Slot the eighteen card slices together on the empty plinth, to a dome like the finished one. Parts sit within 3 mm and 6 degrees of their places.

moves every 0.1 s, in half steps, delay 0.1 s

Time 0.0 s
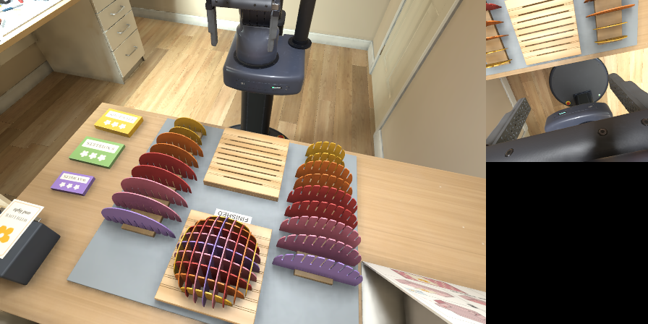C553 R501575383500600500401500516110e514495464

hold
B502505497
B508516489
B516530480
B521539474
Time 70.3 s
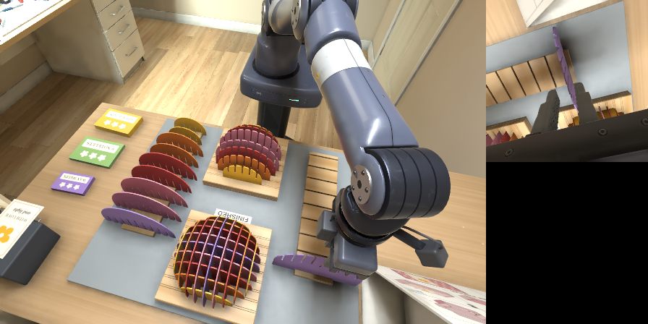C553 R540615284500600500475500403024e535549369

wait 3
R496496502
hold
R498498502
hold
R500500504
R500514504
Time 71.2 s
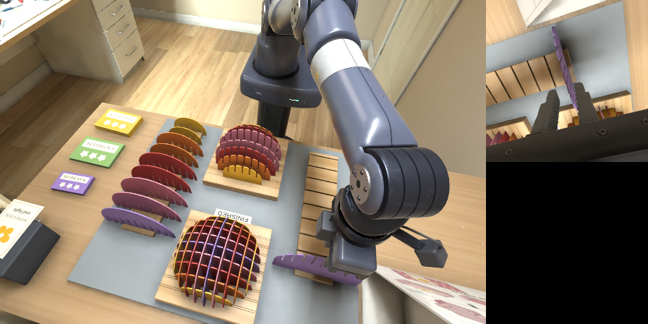C553 R540615284500600500475500403024e535549369

R498528502
R498532502
R498528502500500500492
R500520502
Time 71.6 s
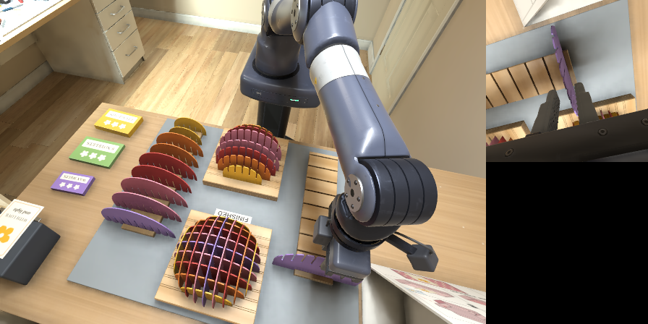C553 R540621284500600500475500403024e535551368

R498512502
R498504502
hold
hold
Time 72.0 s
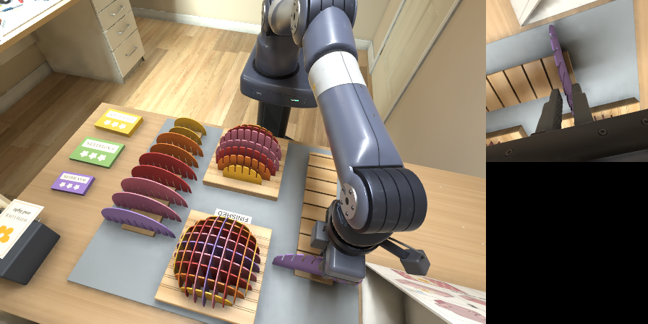C553 R540623284500600500475500403016e535551368

R500498502500500500484
hold
hold
hold
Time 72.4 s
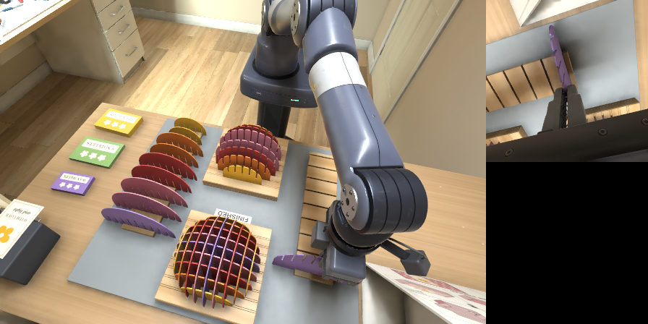C553 R540623284500600501475501403001e535551368

hold
hold
R498486504
R498466504
R492448514
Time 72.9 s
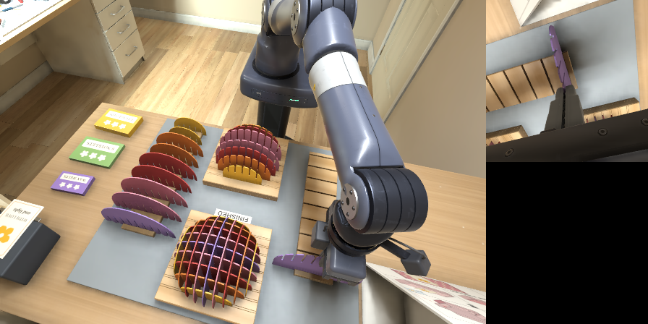C553 R540622284500600501475501403001e535550368

R483440534
R473436559498500498500
R464440577
R460448587500500498500
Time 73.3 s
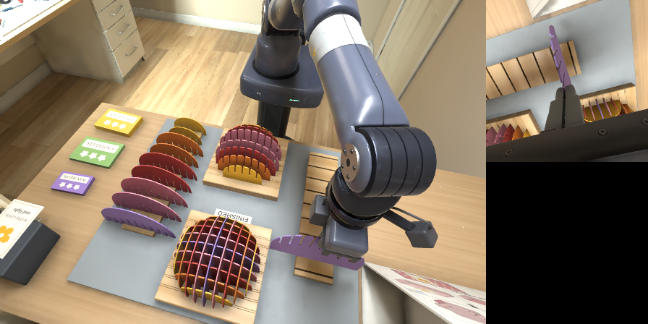C553 R536609293501600499475500403001e532531379

R458454589
R456458591
R456460595500500498500
R456464597
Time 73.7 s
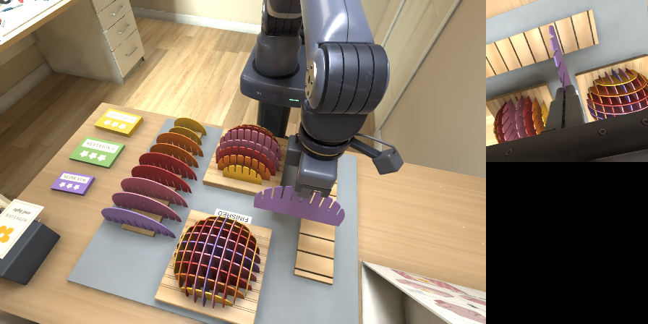C553 R527599313502600499476500403001e528513397

R456466595
R456470595500500498500
R454474597
R454480595
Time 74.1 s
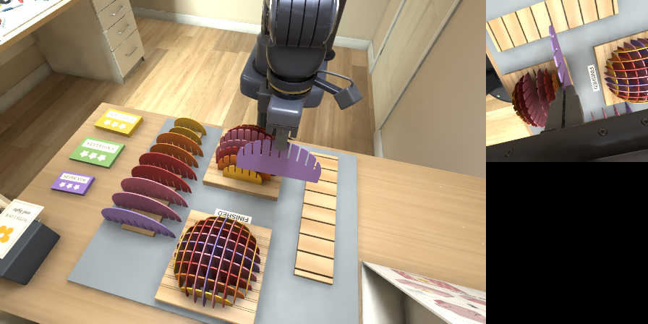C553 R517592334503600498475499403001e526503416

R454486597502500498500
R460496587
R465508571
R477528546500500500500
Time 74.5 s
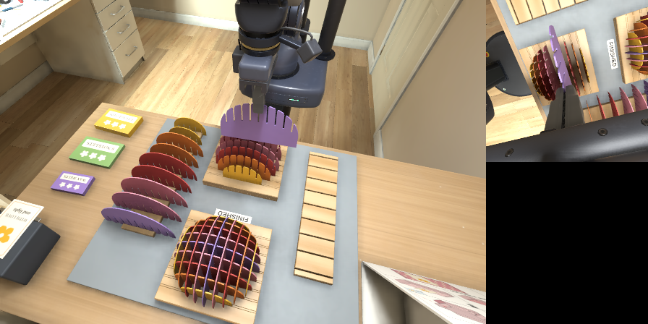C553 R508590353505600498475500403001e525498430

R489548524
R496564506
R498580500
R498578500
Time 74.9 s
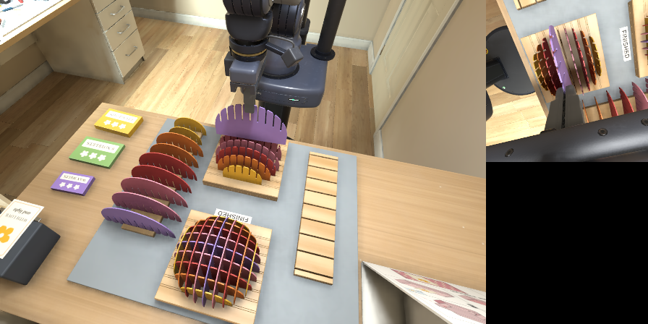C553 R506602358505600499476500403001e523499426

R500558500
R500536502
hold
hold
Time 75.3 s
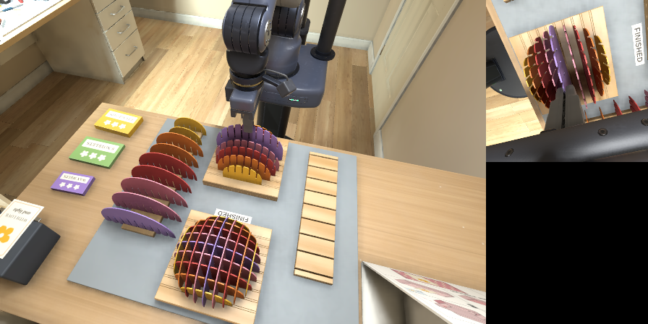C553 R506614358505600499476500403001e522501421

R500498500
hold
R500504502
R500510502
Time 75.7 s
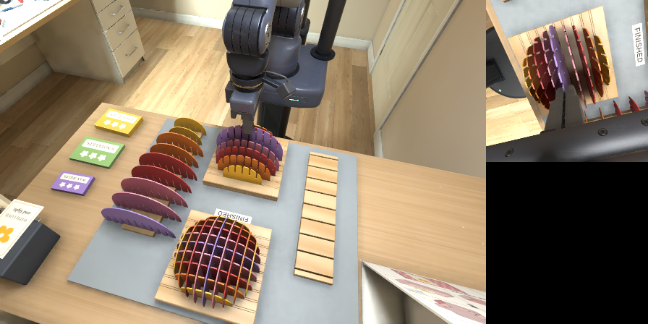C553 R506614358505600499476500403001e522501421

R500516502
R500516500
R498512500
R494508502
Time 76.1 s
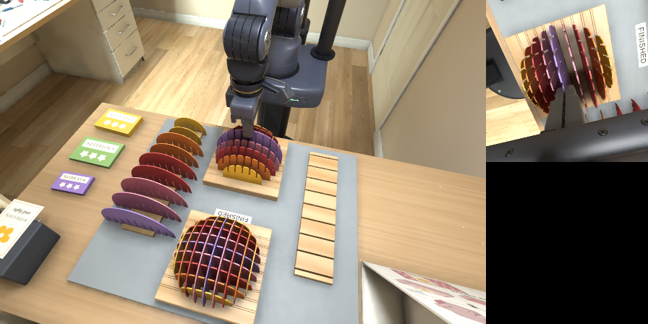C553 R506617358505600499476500403001e521502419

R496506502500500502500
R500508500502500504500
R502510500502500506500
R504512500502500506500
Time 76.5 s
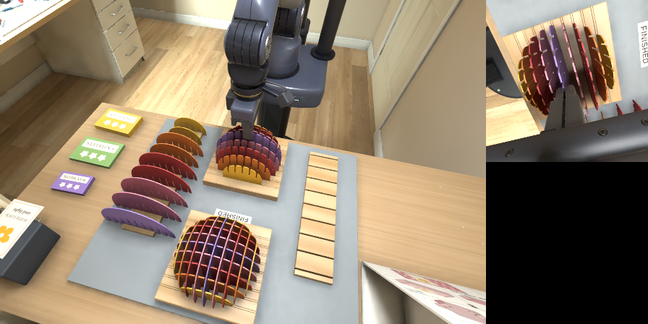C553 R506619358503600500476500403001e521502417

R502510502502500506500
R502508502
R500504502
hold
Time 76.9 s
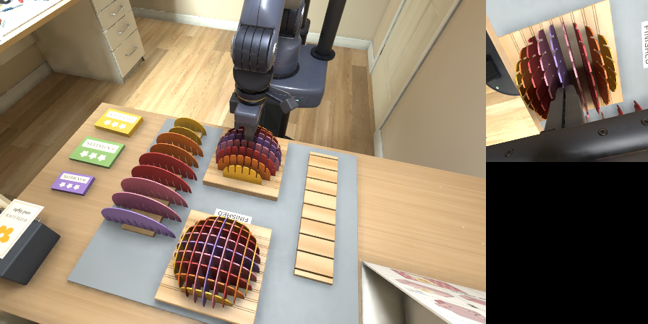C553 R506621358500600500476500403001e522503416

hold
R498502502500500500510
R498502502500500500509
hold
R500498500
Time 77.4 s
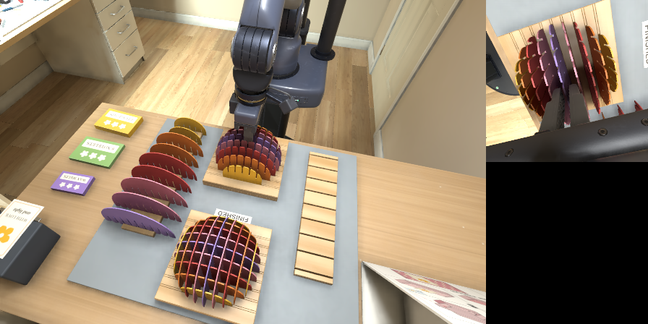C553 R506622358500600500476500403010e521503416

R500486500
R500464502
R496452504500512500514
R488456508500532500500
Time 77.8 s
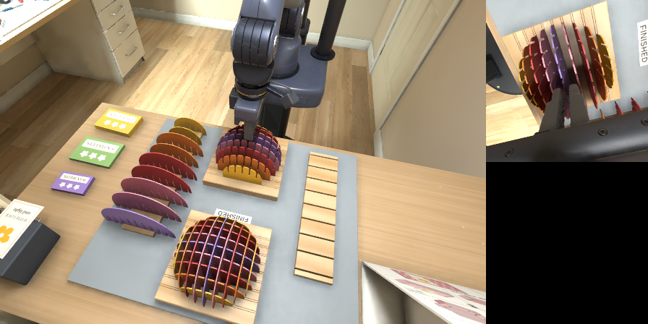C553 R506615358500600500472500404013e523501420

R478468514500550500500
R470478521500562500500
R466486523500564500500
R465490525500566500500
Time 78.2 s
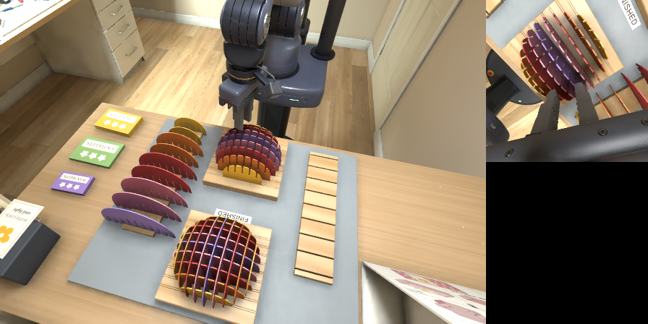C553 R500610362500600500434500424024e522499425

R465494525500568500500
R465498525500566500500
R463500525500566500500
R463502525500566500500
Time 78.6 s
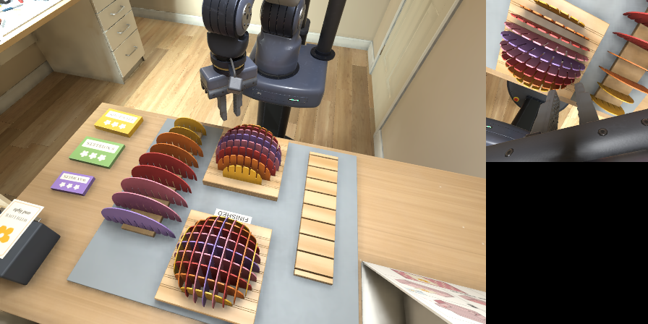C553 R492609367500600500406500467024e520499428

R464504523500564500500
R464506523500566500500
R465508525502566500500
R465508525502566500500
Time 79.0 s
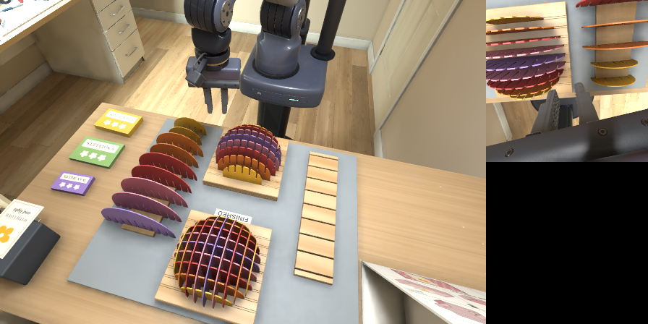C553 R484611373501600500403500523024e518499429

R464508523500566500500
R464510523500566500500
R464512523500566500500
R466512523500564500500
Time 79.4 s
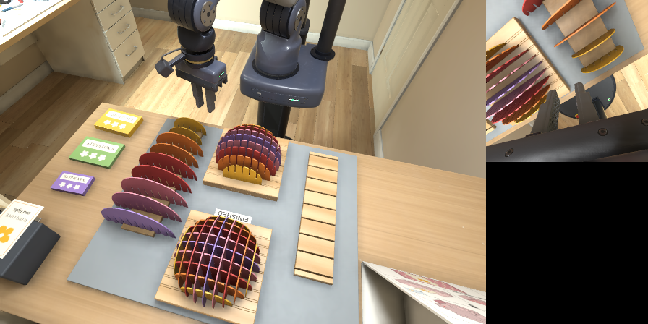C553 R477613377501600500422501563024e514499430

R466514523500566500500
R466516523500566502500
R468518521502564502500
R468520521500566500500
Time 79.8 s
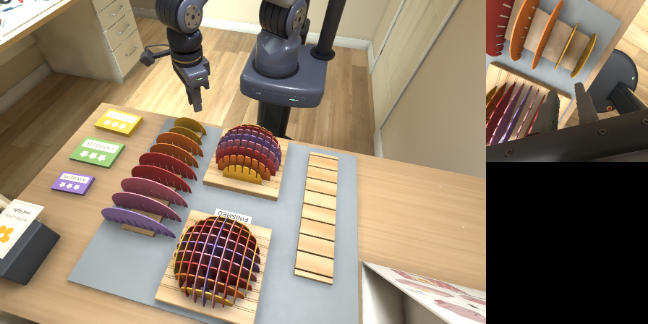C553 R469617382500600500462500593024e511500429

R470522521500566500500
R472526521500568500500
R476530516500560500500
R482534512500548500500
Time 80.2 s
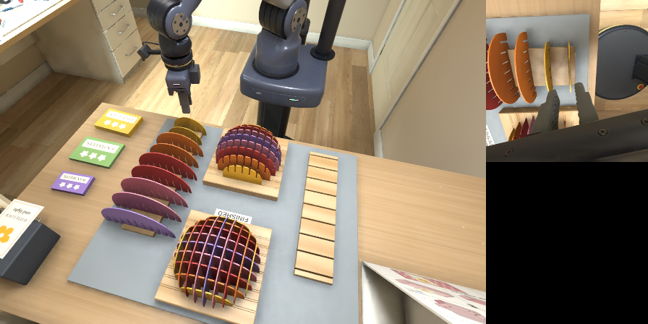C553 R463622386500600500510500599024e505502427

R490528506500532500500
hold
hold
R500498502
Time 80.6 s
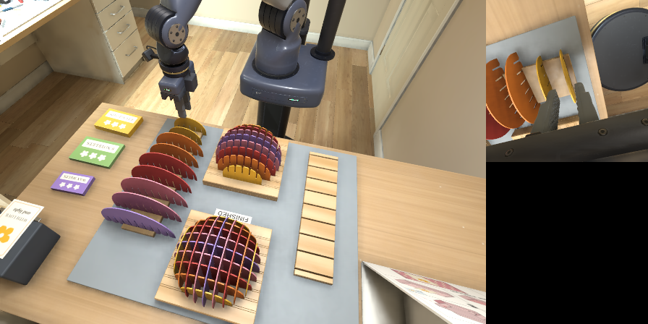C553 R462626387500600500524500597024e503504425

hold
R502508500
R506524500
R506530500
R502522502
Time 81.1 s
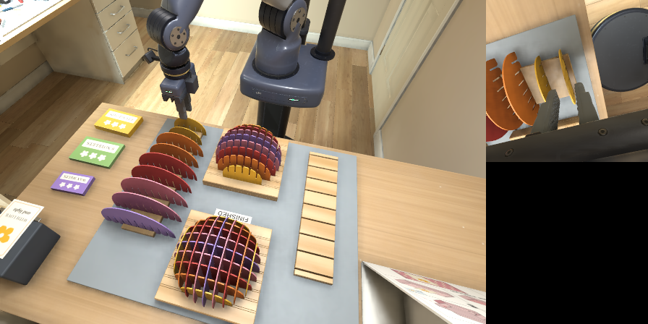C553 R463629387500600500524500597024e501505423

R500514502500500500492
R500508502
R500504500500500500478
hold
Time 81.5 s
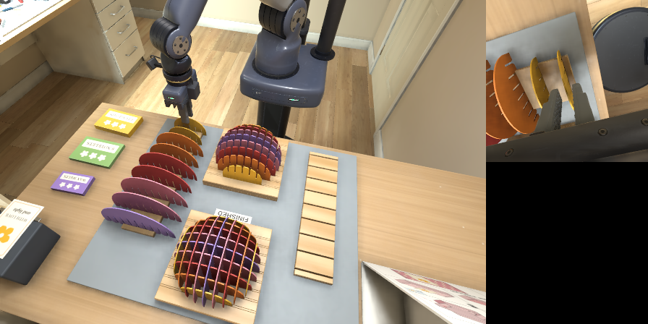C553 R463632387500600500524500597007e499506422

hold
hold
R502488502
R502468502
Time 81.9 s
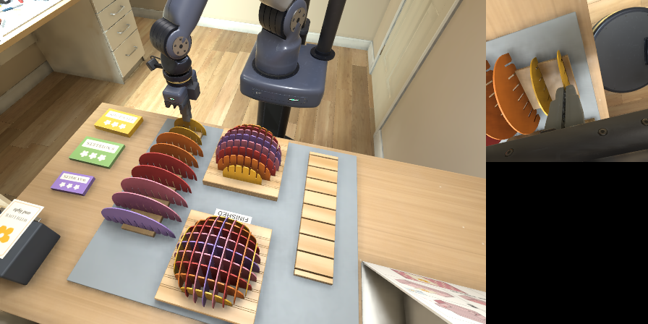C553 R463632387500600500524500597001e500505423

R504450498500486500500
R508440494500460500500
R514438488500442502500
R524440480500436500500
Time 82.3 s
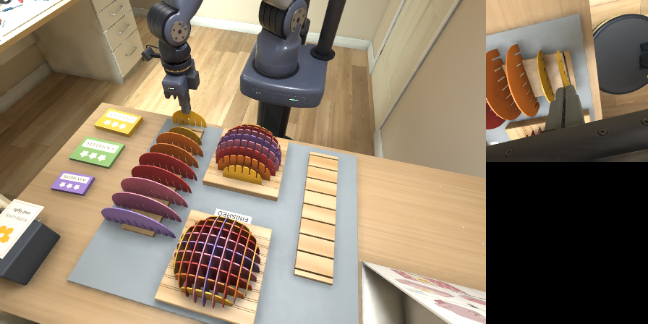C553 R464621386500600500504500600001e508501428

R531450473500436500500
R535456469500436500500
R539464465500436500500
R541468461500436500500
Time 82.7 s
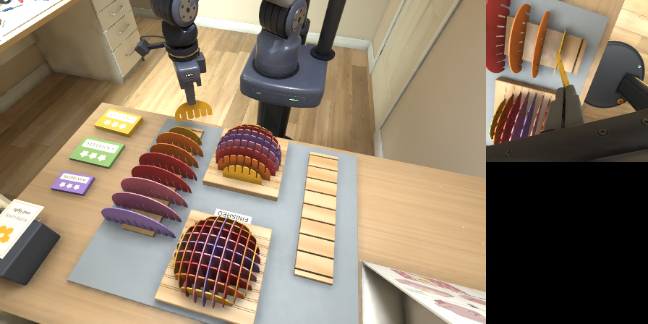C553 R472609378499600500451500587001e514499431

R543474459500436500500
R545480459500438498500
R547486459500436498500
R547494457500436500500
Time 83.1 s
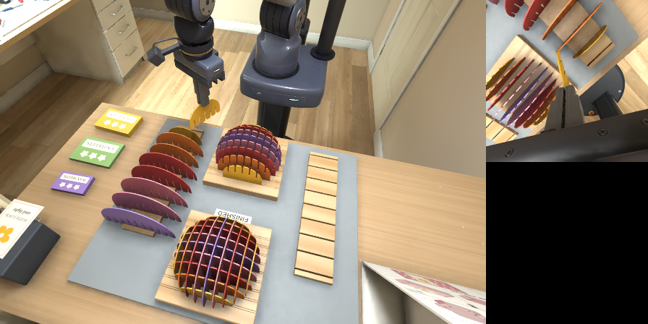C553 R481605370500600500419500559001e518499430

R541504463498446500500
R531516473498460500500
R516516486500478500500
R506508494
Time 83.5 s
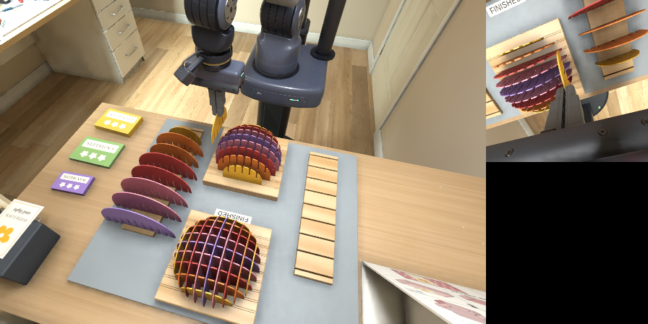C553 R489607363499600500403499526001e519500426

hold
hold
R500512500
R500522498
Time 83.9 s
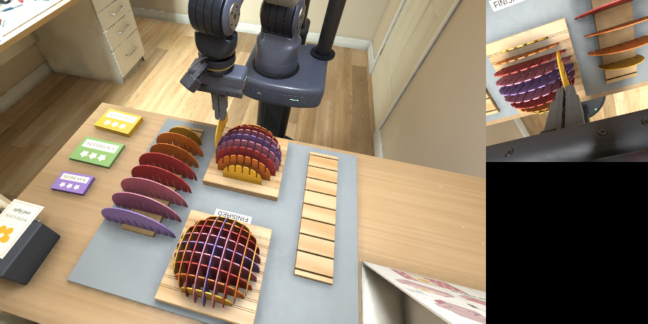C553 R489608362499600500403500525001e518500425

R500524500
R498522500
R498528502
R500534502
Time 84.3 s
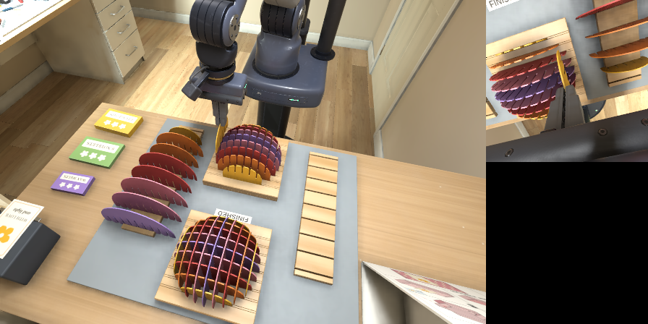C553 R489614362500600500403500525001e517501421

R500536502
R500532500
R500524500
R500514502
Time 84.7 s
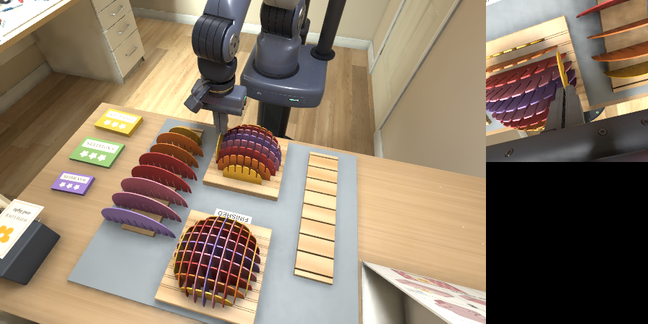C553 R489621362500600500403500525001e515503417

R500506502
hold
hold
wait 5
R500500500500500500510
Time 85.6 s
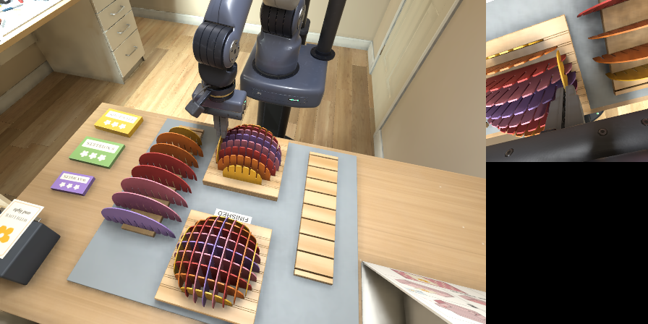C553 R489622362500600500403500525001e515504417

R500500500500500500507
hold
hold
R498488504500506500500
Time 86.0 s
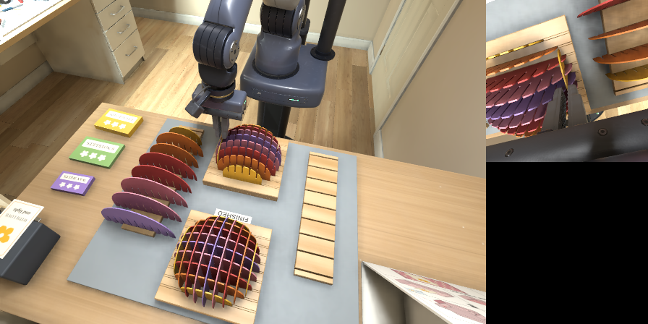C553 R489622362500600500403500525006e515504417

R496466504500518498500
R486456508500536498518
R468460517500554500500
R455472525500564500500
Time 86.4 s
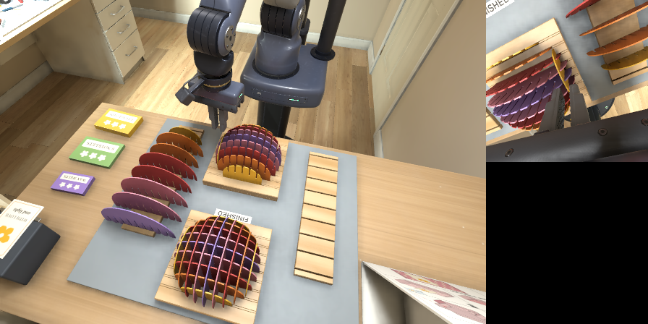C553 R486615364500600500413500549020e515501422

R449484529500568500500
R447496529500568500500
R447506529500568500500
R449514527500566500500
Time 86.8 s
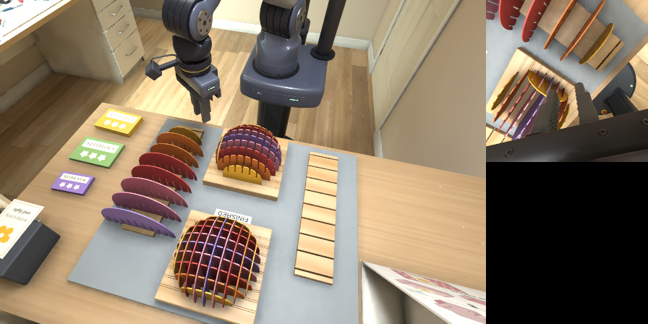C553 R473614371501600499454501589024e512501425

R451520527500566500500
R453526525500566500500
R456534523502568500500
R464540519502562502500
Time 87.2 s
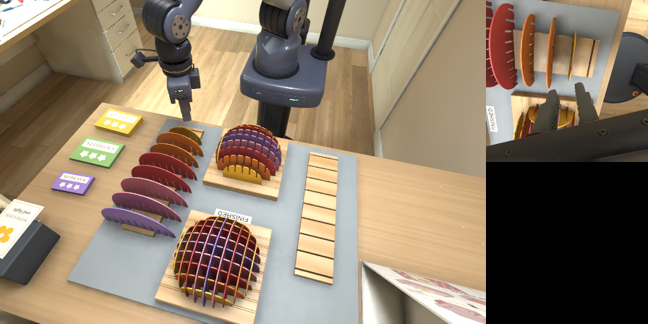C553 R464619375501600500497500600024e505504423

R478544512500552502500
R488536506500536500500
R496516502500516500500
R500502502
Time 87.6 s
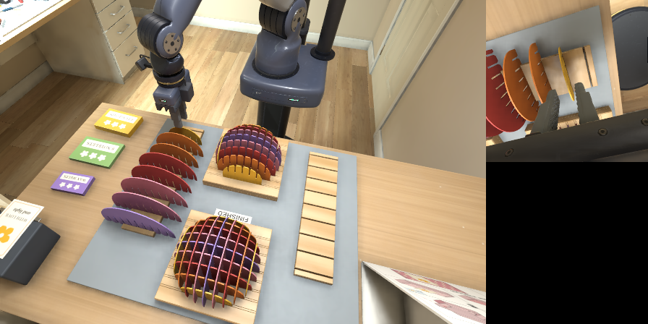C553 R460627377500600500525500597024e501506420

hold
hold
R500514500
R500528502
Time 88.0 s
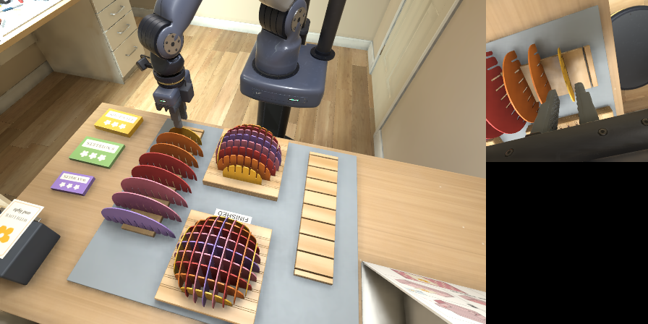C553 R460629377500600500524500597024e500507419

R500528502
R500518502500500500492
R502510500
R500506500500500500481
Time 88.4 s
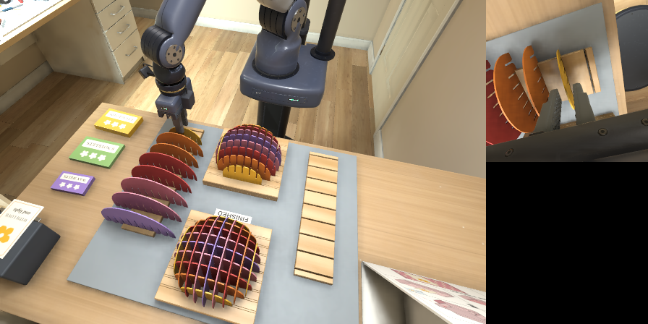C553 R461632377500600500524500597016e498509417

hold
R500500502
hold
R502496502
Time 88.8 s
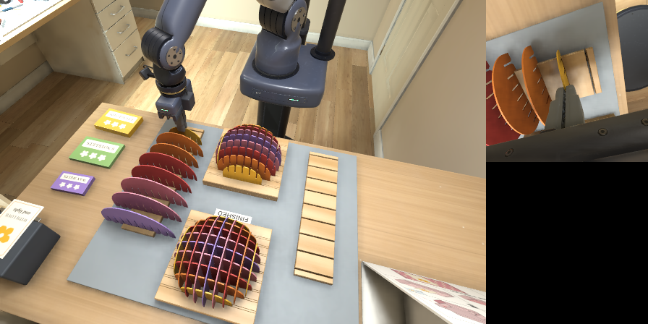C553 R460633377500600500524500597001e498509417

R502476502
R504452500498496500500
R518432494498478500500
R538422487500458500500
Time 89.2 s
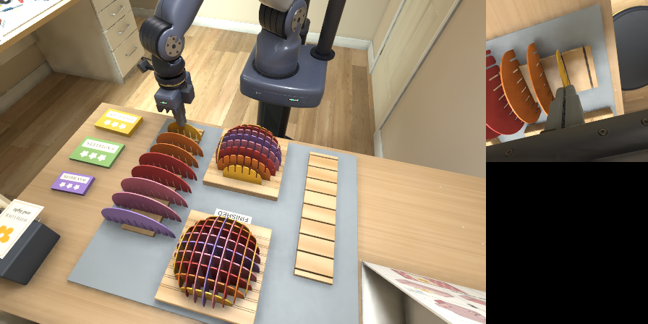C553 R462624377500600499518501598001e503505421

R560426481502446500500
R574436476500440500500
R581446472500440500500
R585452470500442500500
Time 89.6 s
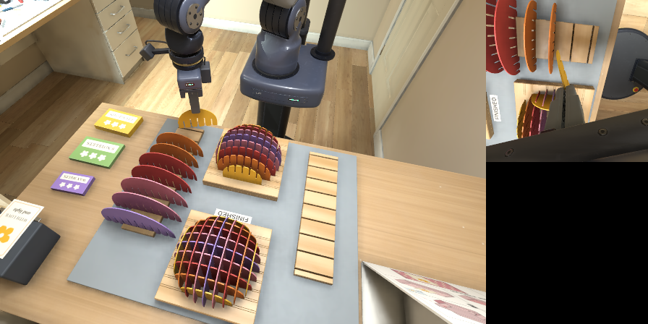C553 R480608370499600500468500595001e515499428

R589460468500442500500
R591466466500442498500
R595472466500440498500
R595480466500440498500
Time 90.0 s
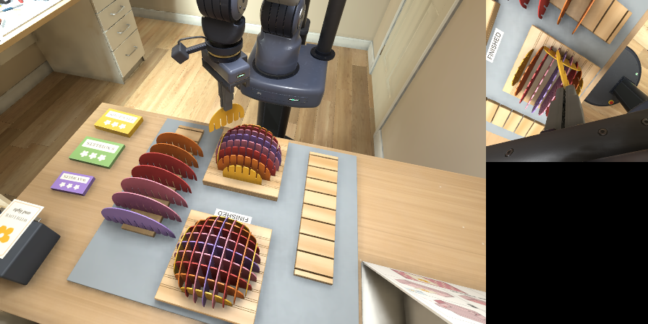C553 R497601363500600500434500575001e523498431

R595490466500440500500
R593502466500444500500
R585518468500446498500
R567532475500454498500
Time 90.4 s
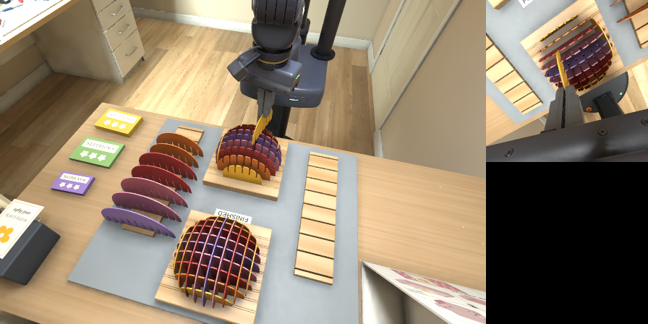C553 R520602355499600500407499536001e528498428

R542540485500468498500
R520538494498482498500
R506524498
hold
